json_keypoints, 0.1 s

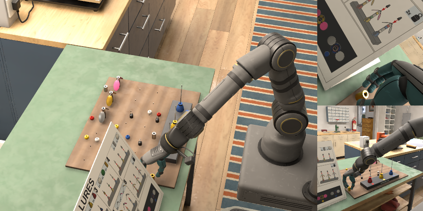R 434 264 32, 0 0 -100, 94 34 0, 21, tips 12 22 104, 20 56 106, 6 56 105. Base. Camera 215 1253 1232, 15 -72 -67, -97 -23 3
{"arm": {"points": [434.2, 264.8, 152.5, 414.7, 257.6, 32.6, 452.9, 271.2, 32.4], "thumb": [12.3, 22.4, 104.3], "index": [20.3, 55.6, 105.7], "middle": [5.6, 55.6, 105.1]}, "base": [0.0, 0.0, 0.000]}

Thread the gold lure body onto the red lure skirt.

{"arm": {"points": [434.3, 264.8, 145.7, 418.9, 259.1, 25.8, 448.9, 269.8, 25.7], "thumb": [12.2, 26.4, 104.3], "index": [20.3, 49.5, 105.7], "middle": [5.6, 50.7, 105.1]}, "base": [0.1, 0.1, 0.000]}
